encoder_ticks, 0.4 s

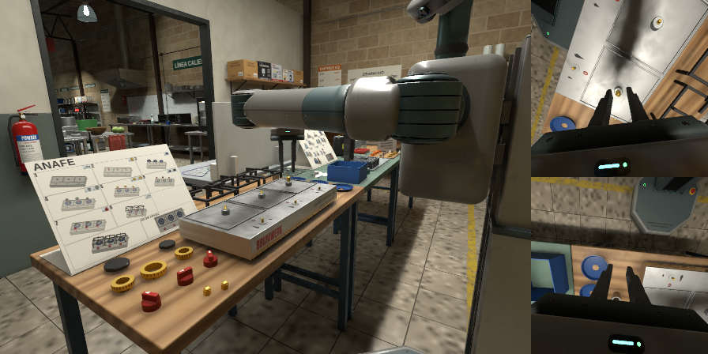R joints 86 74 -72 137 -81 100 -114, 399 -361 170, 0 1 -100, 4 100 1, 32. L joints 92 -4 -87 79 90 -93 29, 578 -154 141, 0 0 -100, 80 60 0, 33. Torso joints 653. Base. Camera 8 813 375, 56 -80 -23, -82 -57 -3
3021,2886,1230,3607,1128,3185,755,32,3090,2005,1063,2942,3077,988,2382,33,653,0,0,2048

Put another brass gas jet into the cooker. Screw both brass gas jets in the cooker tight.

3016,2760,1211,3550,1092,3190,802,32,3107,2177,1073,3177,3114,975,2701,33,655,0,0,2048
